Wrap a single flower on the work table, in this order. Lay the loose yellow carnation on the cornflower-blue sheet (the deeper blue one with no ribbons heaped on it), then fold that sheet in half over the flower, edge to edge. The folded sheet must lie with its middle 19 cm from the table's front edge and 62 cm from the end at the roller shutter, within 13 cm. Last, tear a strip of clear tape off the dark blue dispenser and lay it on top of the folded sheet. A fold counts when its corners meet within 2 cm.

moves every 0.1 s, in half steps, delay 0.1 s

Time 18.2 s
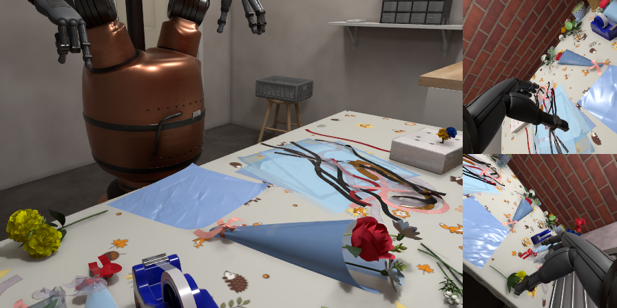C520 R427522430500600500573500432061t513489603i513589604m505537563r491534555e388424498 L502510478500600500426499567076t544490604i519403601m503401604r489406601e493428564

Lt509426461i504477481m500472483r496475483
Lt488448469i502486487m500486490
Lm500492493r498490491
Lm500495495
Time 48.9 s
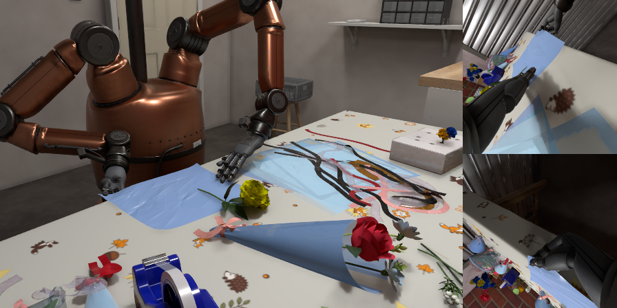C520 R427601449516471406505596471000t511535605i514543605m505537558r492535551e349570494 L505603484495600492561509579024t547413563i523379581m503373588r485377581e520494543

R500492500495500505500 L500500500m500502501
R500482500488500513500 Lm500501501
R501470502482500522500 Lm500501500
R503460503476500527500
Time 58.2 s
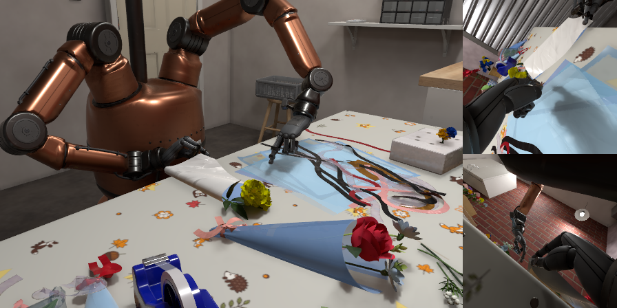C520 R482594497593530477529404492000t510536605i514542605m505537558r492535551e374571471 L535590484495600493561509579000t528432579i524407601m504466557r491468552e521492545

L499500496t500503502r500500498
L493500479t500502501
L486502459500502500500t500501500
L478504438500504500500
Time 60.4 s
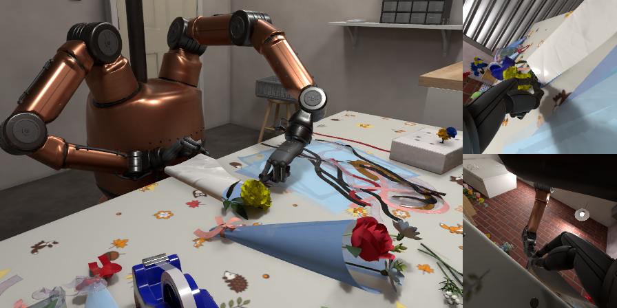C520 R482594497593530477529404492000t510536605i514542605m505537558r492535551e374571471 L526598457494600493564509576000t527435580i524408602m504466554r491468549e512512529

L500504500
L500502500
hold
L500500500
hold
L499502502
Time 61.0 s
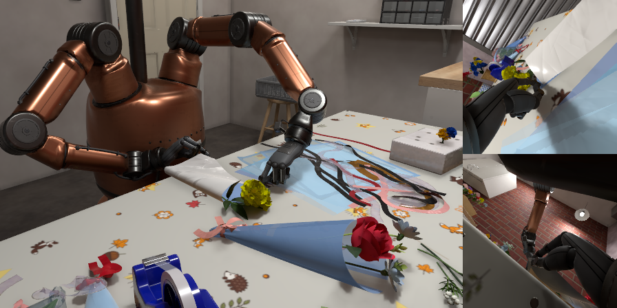C520 R482594497593530477529404492000t510536605i514542605m505537558r492535551e374571471 L526599456494600493564509576000t527435580i524408602m504466554r491468549e512513529

hold
L500500500
hold
hold
R500500500498502499500
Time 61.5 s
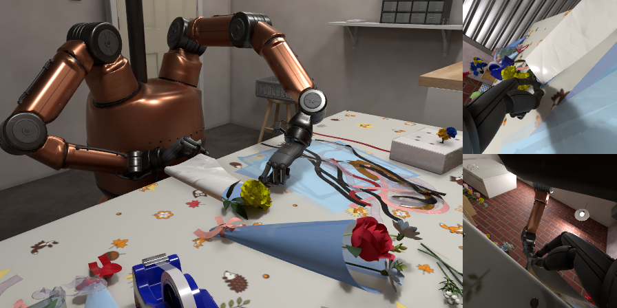C520 R482594497593530477529404492000t510536605i514542605m505537558r492535551e374571471 L526599456494600493564509576000t527435580i524408602m504466554r491468549e512513529

R502500499498506499500
R504498499500506500500
R506498500502506501500 Li499500501
R506500500500506500500
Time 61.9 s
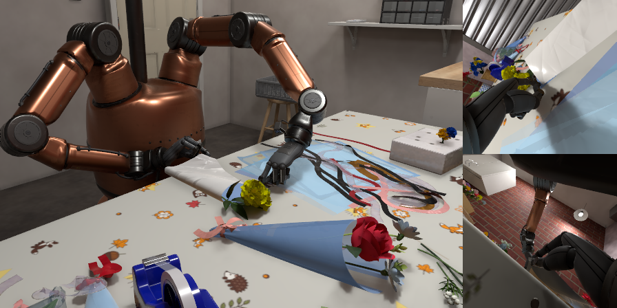C520 R483594496592529473528404492000t510536605i514542605m505537558r492535551e374572472 L526599456494600493564509576000t527435580i524408602m504466554r491468549e512513529

R504500501500506500500
Li500499500
hold
Li500501500
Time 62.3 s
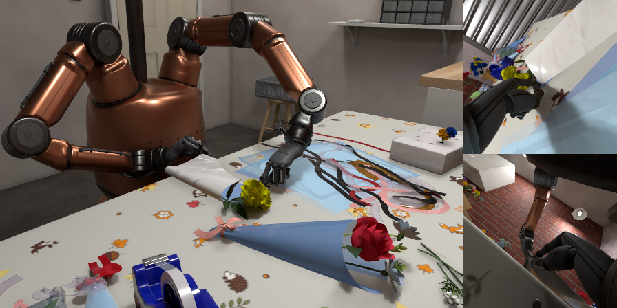C520 R484594496591530470528404491000t510536605i514542605m505537558r492535551e375574474 L526599456494600493564509576000t527435580i524406602m504466554r491468549e512513529

hold
Li500501500
Li500499499
R502500499500502500500 Li500502500
hold
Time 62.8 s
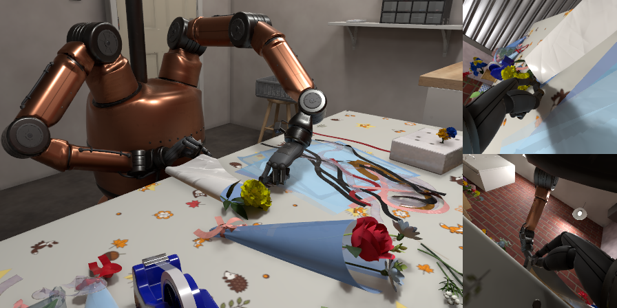C520 R484594496591530470528404490000t510536605i514542605m505537558r492535551e374574474 L526599456494600493564509576000t527435580i524406601m504466554r491468549e512513529

R502498499500502500500
R502498499500504500500
R502500499500504500500
Li500502501
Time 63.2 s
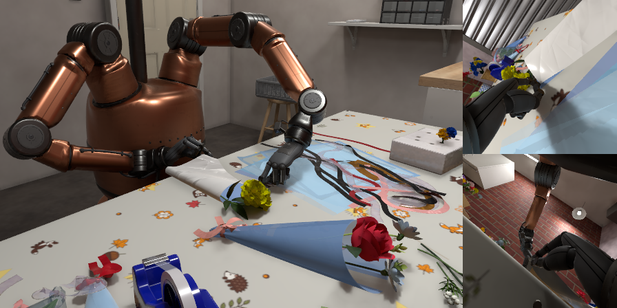C520 R484594496590530468528404490000t510536605i514542605m505537558r492535551e375575475 L526599456494600493564509576000t527435580i524408602m504466554r491468549e512513529

R501500498500502500500
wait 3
Li501501500
hold
Rt503504499i501495499
Rt503498499i500502500m500500503r500499502
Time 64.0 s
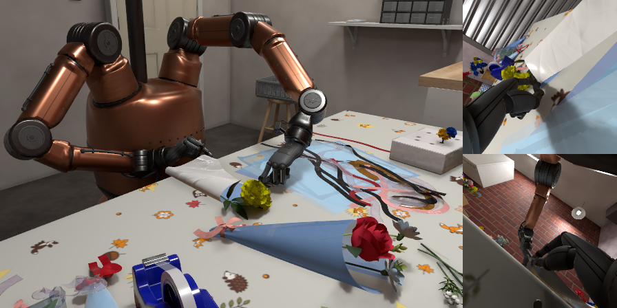C520 R484594495590530467528404489000t510536605i514542605m505537558r492535551e375576476 L526599456494600493564509576000t527435580i525408602m504466554r491468549e512513529

Rt503493499i499508500m500500504r500499504 Li500501501
Rt502493499i498511500m500500504
Rt502493499i499510499
Rt500496500i499505500r500500501 Li499501500
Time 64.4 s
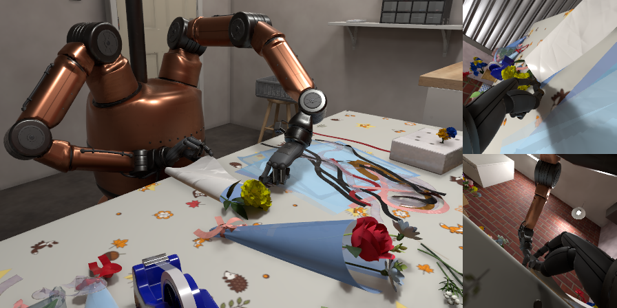C520 R484594495590530467528404490003t512528604i513551605m505537562r492534555e375576476 L526599456494600493564509576000t527435580i525408602m504466554r491468549e512513529

Rt500499500i500501500
hold
R499498502
R499498504
R497498503
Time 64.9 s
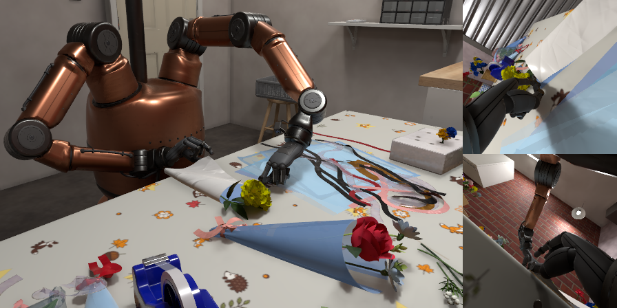C520 R484594496590530467528404490005t512527604i513552605m505537562r492534555e375576476 L526599456494600493564509576000t527435580i524408602m504466554r491468549e512513529

R498498501500498500500
R498498501500494500500
R498498501500492500500
R493498502500486500500
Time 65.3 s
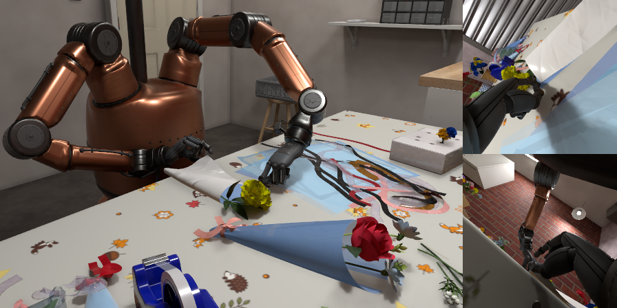C520 R484593496591530470528404490005t512527604i513552605m505537562r492534555e375574474 L526599456494600493564509576000t527435580i524408602m504466554r491468549e512513529

R486500505500480500500
R481500507500476500500 Li500500501
R478502506500476500500
R475502508500478500500
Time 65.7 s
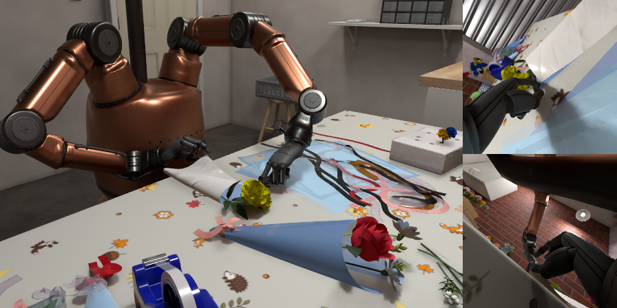C520 R481593497594530482529404494005t512527604i513552605m505537562r492534555e374568469 L526599456494600493564509576000t527435580i524408602m504466554r491468549e512513529

R475502508500484500500 Li500499500
R479500507500490500500 Li500501500
R486500506500494500500 Li500501500
R493500504
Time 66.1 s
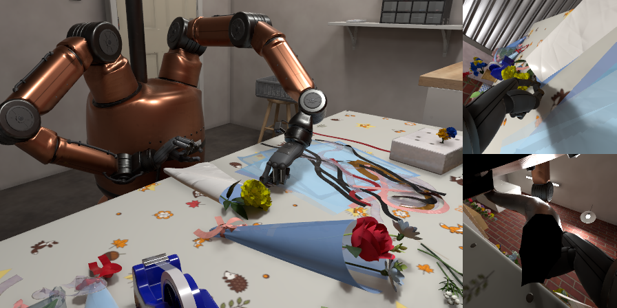C520 R476594499595530494530405498005t512527604i513552605m505537562r492534555e374561464 L526599456494600493564509576000t527435580i524407602m504466554r491468549e512513529

R498500501 Li500499500
Li500500499
hold
Li500500499
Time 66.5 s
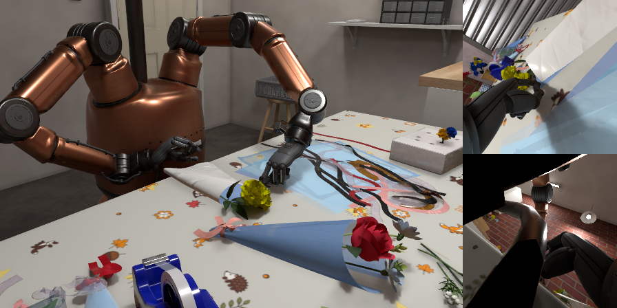C520 R475594500595530495530405498005t512527604i513552605m505537562r492534555e374561464 L526599456494600493564509576000t527435580i524407602m504466554r491468549e512513529

Li500502500
Li500502501
Li500501501
L500500500
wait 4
R491482489 L500496500
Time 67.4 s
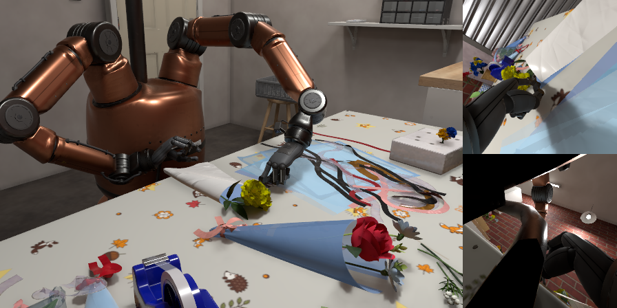C520 R475594500595530495530405498005t512527604i513552605m505537562r492534555e374561464 L526599456494600493564509576000t527435580i524407602m504466554r491468549e512513529

R479464478 L499486502
R471452461 L501466504
R467446447e467424485 L505450512
R466448435e470418488 L522456541489502509500
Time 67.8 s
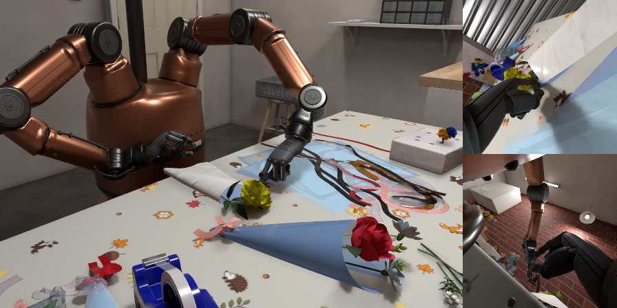C520 R470586493595530495530405498005t512527604i513552605m505537562r492534555e368547461 L526594457494600493564509576000t527435580i524408602m504466554r491468549e513507531

R468456427 L538468573480504519500
R471464424499506502500 L550478590477504523500
R466470420501512504500 L551482595475504522500
R464474420500514506500 L543484584478504519500e550504566
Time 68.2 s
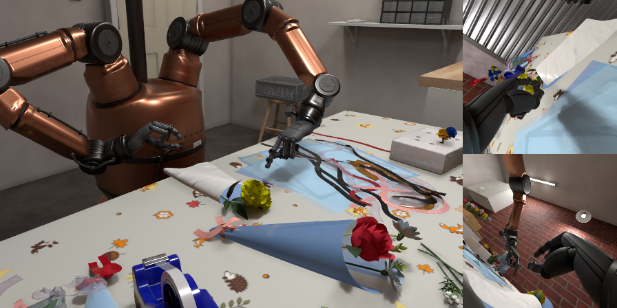C520 R463577476595531492531405497005t512527604i513552605m505537562r492534555e363529460 L534587473481596479564528572000t527435580i524408602m504466554r491468549e527503547

R464478420500514508500 L535488568483502516500e534508549
R463478417502514509500 L520494541489502509500
R464478420502514507500
R470482429500512506500 L500498500
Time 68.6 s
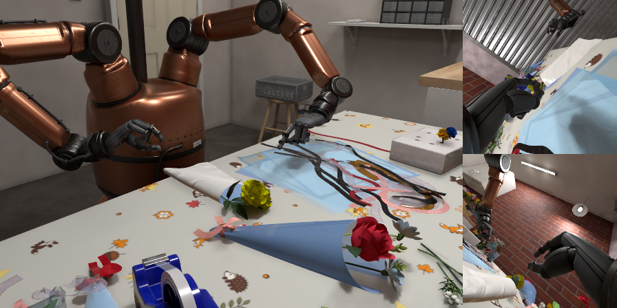C520 R456572460592537484536407493005t512527604i513552605m505537562r492534555e360518461 L540585484472591469561542567000t527435580i524408602m504466554r491468549e531503554

R474486443500510506500
R486490467
R496496491
hold
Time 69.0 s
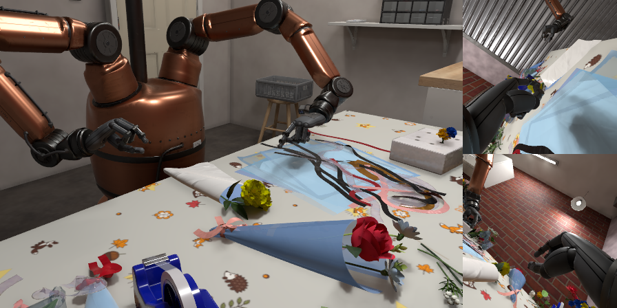C520 R450569448589540478539409490005t512527604i513552605m505537562r492534555e359510463 L540585485472591469562542567000t527435580i524408602m504466554r491468549e532504554

hold
R505502504502504507500
R513502506509508513500
R523502508511512520500e503478503
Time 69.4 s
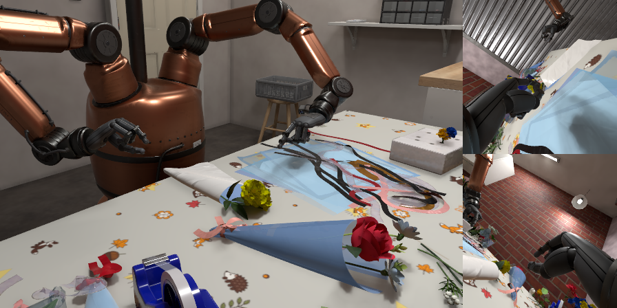C520 R451570448587544477542410488005t512527604i513552605m505537562r492534555e360509463 L540585484472591469562542567000t527435580i524408602m504466554r491468549e532504554

R526504511514514525500
R526506511515514527500
R528506512515514527500
R530504510515514527500
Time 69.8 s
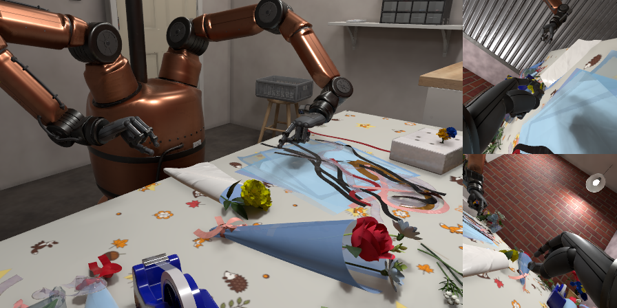C520 R457572450573564474557423471005t512527604i513552605m505537562r492534555e363501462 L540585484472591469562542567000t527435580i524408602m504466554r491468549e532504554

R528506510515516527500
R528506512515516527500
R528506512517514528500
R528506510517514528500
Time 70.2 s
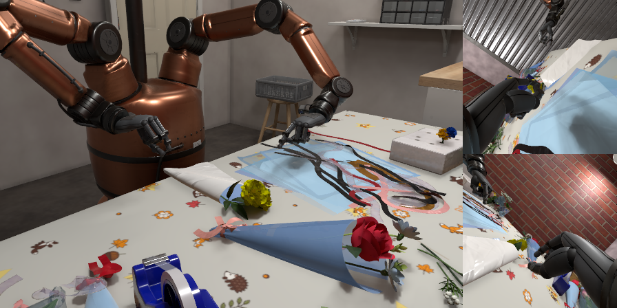C520 R463574453555580476567441456005t512527604i513552605m505537562r492534555e374493460 L540585484472591469562542567000t527435580i524408602m504466554r491468549e532504554

R528508510515516527500
R529508508515516527500
R529508508517516530500
R528508510517516530500
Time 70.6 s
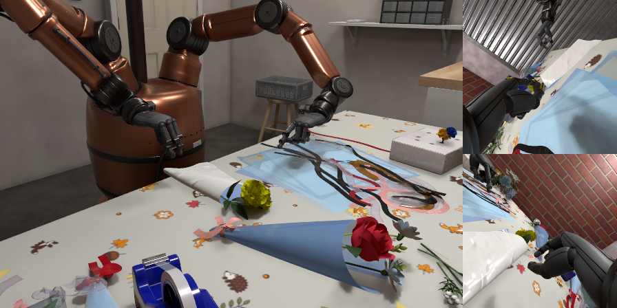C520 R468576454537591480571459443005t512527604i513552605m505537562r492534555e385486459 L540585484472591469562542567000t527435580i524408602m504466554r491468549e532504554

R528508510515516527500
R527508507515516527500
R527510507515516527500
R526518509513512522500e557496503
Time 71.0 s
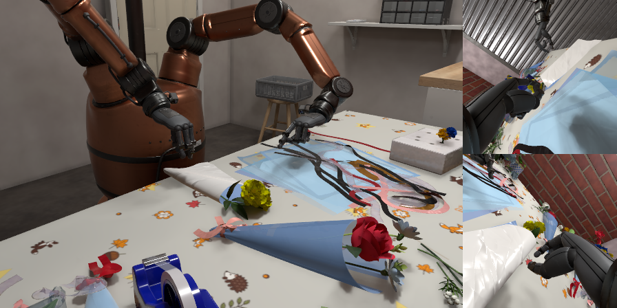C520 R474578457516598489570481431005t512527604i513552605m505537562r492534555e401478461 L540585484472591469562542567000t527435580i524408602m504466554r491468549e532504554

R524530511510510517500e548518490
R516538509506506510500
R511538507
R507530506
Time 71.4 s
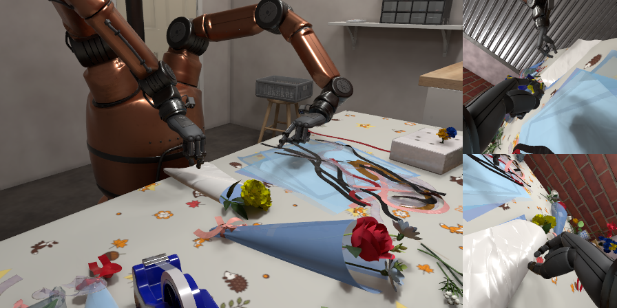C520 R479586459505600494567493426005t512527604i513552605m505537562r492534555e414483458 L540585484472591469562542567000t527435580i524408602m504466554r491468549e532504554

R505520505
R503510503
hold
R500500500
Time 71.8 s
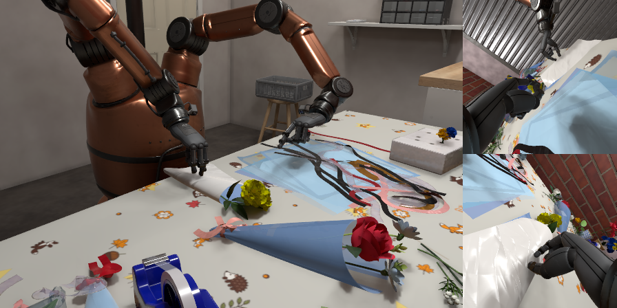C520 R479589460505600494567493426005t512527604i513552605m505537562r492534555e415486457 L540585484472591469562542567000t527435580i524408602m504466554r491468549e532504554

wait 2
R498502499
R500506500
R502508501
R503508503
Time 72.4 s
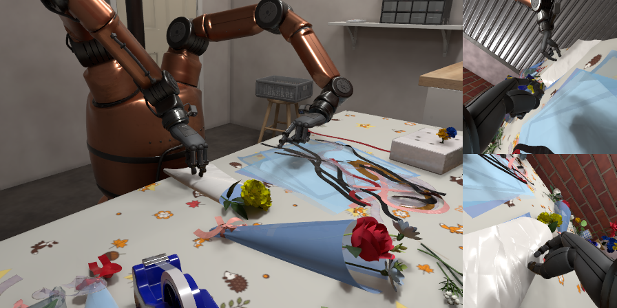C520 R479590460505600494567493426005t512527604i513552605m505537562r492534555e416488456 L540585484472591469562542567000t527435580i524408602m504466554r491468549e532504554

R503506503
R503504503
R503502503t500504499i500497499m500500499r500500499
R505500504m500500497r500500498
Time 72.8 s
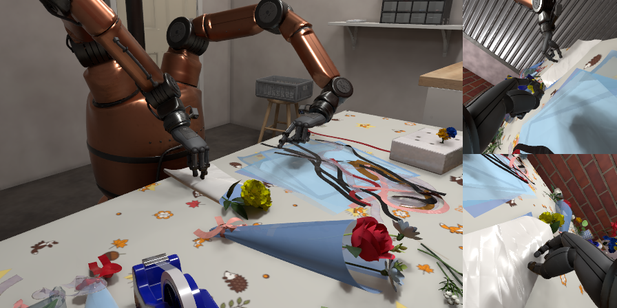C520 R480591460505600494567493426005t512527604i513552605m505537562r492534555e417489456 L540585484472591469562542567000t527435580i524408602m504466554r491468549e532504554

Rr500500497
Rt500499500i500501500m500500501r500500501
Rt501500500i500500501m500500501r500501500
Ri500500501m500500499r500501499
Rt500501500i500499500m500500497r500500498
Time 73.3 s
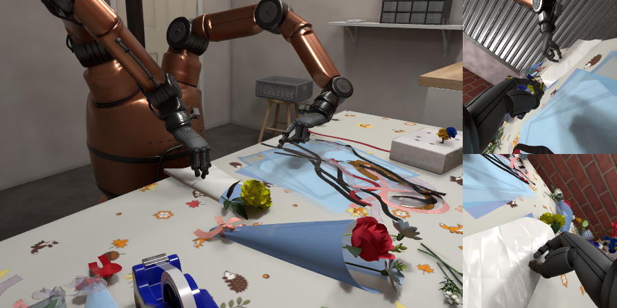C520 R481591460505600494567493426001t513530603i513550605m505537561r492534554e417489456 L540585484472591469562542567000t527435580i524408602m504466554r491468549e532504554

R500502500t500497501i500502500m500500502r500499502
R502504501m500500502
R504502501
R506502500m500500501
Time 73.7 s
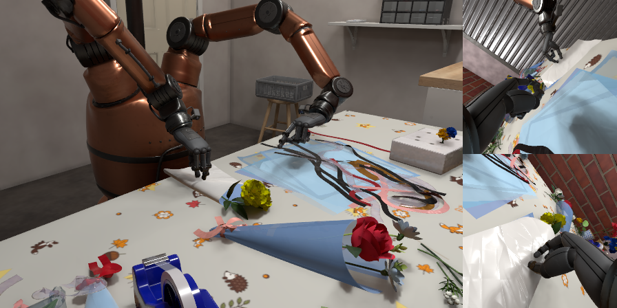C520 R481592461505600494567493426004t513527604i513551605m505537561r492534555e418490456 L540585484472591469562542567000t527435580i524408602m504466554r491468549e532504554

R506500500
R504500501
hold
hold
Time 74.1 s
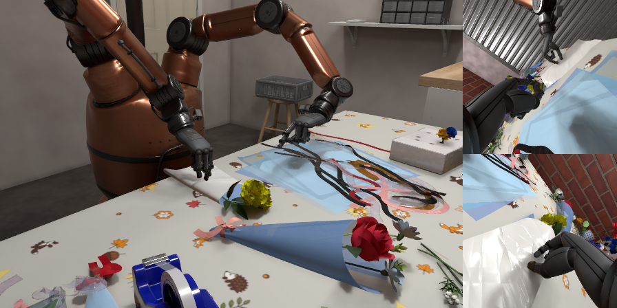C520 R482592461505600494567493426005t513527604i513551605m505537562r492534555e419490456 L540585484472591469562542567000t527435580i524408602m504466554r491468549e532504554

R500498500
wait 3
R502496501
R504492501
R506486502
R506480502
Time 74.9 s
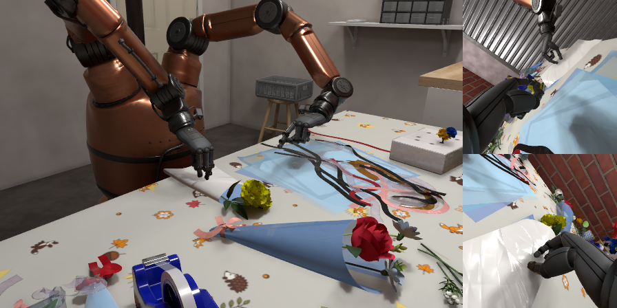C520 R483591461505600494567493426005t513527604i513551605m505537562r492534555e419488457 L540585484472591469562542567000t527435580i524408602m504466554r491468549e532504554

R504474501
R502470501
R502480501
R502492501
